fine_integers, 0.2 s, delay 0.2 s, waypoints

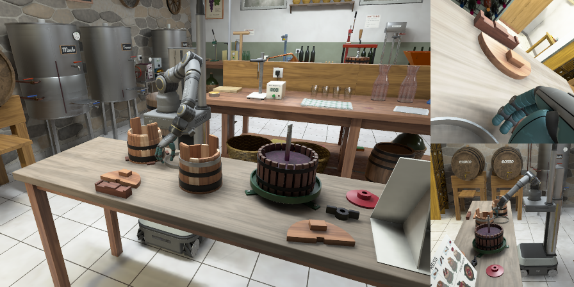R 479 245 27, -1 0 -100, 79 -62 0, 28, tips 13 19 105, 20 59 105, 5 59 105. Base. Camera 1387 861 514, -86 -37 -36, -39 92 0
47902,24524,2685,-28246,-13707,73,2791,1287,1887,10463,1997,5934,10512,532,5942,10488,0,0,0

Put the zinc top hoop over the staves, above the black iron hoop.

47950,24573,1453,-28240,-13716,2,2719,1274,1912,10461,1998,5934,10557,532,5965,10537,21,-64,1
